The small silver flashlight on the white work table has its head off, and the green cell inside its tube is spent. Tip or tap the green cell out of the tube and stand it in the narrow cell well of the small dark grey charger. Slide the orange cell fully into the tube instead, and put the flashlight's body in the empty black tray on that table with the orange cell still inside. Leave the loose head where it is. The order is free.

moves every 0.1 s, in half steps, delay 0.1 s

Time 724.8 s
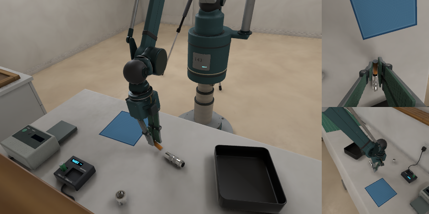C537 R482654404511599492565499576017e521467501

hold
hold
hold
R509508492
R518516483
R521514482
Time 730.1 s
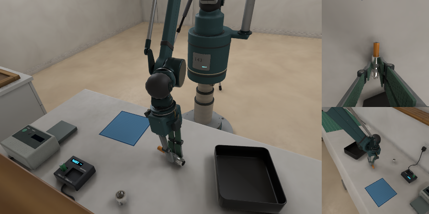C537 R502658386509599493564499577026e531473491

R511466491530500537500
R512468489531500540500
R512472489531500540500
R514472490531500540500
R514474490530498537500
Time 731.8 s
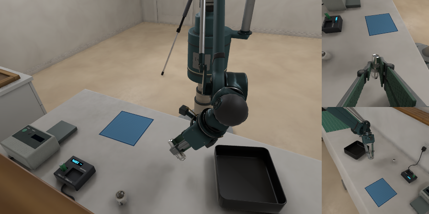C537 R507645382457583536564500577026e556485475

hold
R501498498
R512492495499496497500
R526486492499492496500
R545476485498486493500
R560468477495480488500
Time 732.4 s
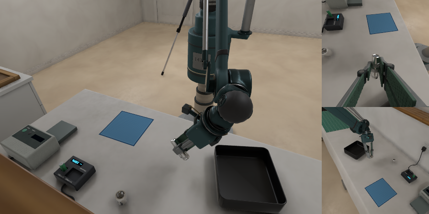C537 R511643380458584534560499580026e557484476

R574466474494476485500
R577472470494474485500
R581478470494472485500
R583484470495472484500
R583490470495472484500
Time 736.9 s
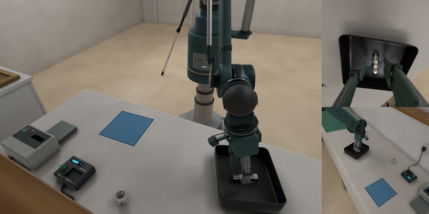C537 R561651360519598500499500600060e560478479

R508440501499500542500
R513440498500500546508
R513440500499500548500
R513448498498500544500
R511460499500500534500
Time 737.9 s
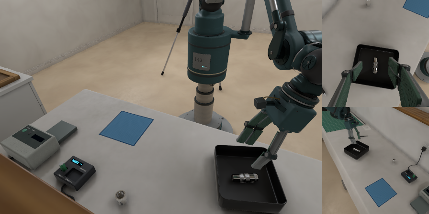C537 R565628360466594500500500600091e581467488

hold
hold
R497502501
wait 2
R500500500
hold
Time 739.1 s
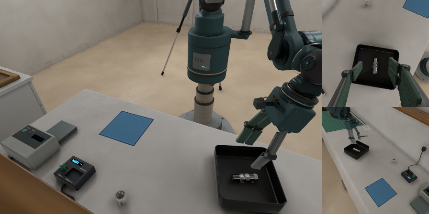C537 R564629360466594500500500600091e581467488

done
